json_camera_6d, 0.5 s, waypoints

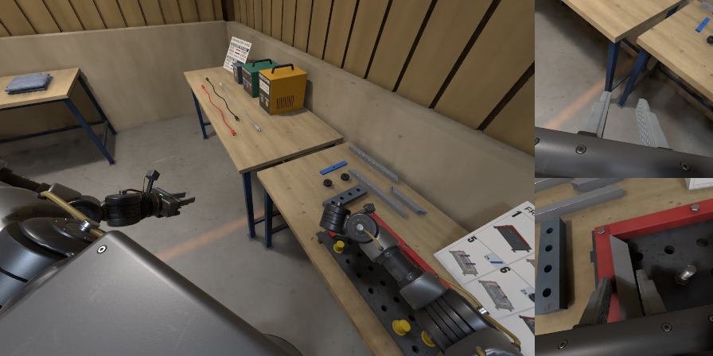R 325 171 726, 64 27 72, 44 64 -63, 34. L -278 66 698, 39 -6 92, 87 35 -35, 34. Base. Camera 728, 0 -70 -72
{"right": {"position": [0.325, 0.171, 0.726], "rotation": [0.632, -0.718, -0.292, 0.438, 0.641, -0.630], "gripper": 0.034}, "left": {"position": [-0.278, 0.066, 0.698], "rotation": [0.305, -0.933, -0.190, 0.867, 0.355, -0.349], "gripper": 0.034}, "base": [0.000, 0.000, 0.000]}

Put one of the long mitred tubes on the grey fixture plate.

{"right": {"position": [0.380, 0.147, 0.663], "rotation": [0.619, -0.732, -0.286, 0.463, 0.633, -0.620], "gripper": 0.034}, "left": {"position": [-0.278, 0.066, 0.697], "rotation": [0.306, -0.933, -0.190, 0.867, 0.355, -0.349], "gripper": 0.034}, "base": [0.000, 0.000, 0.000]}
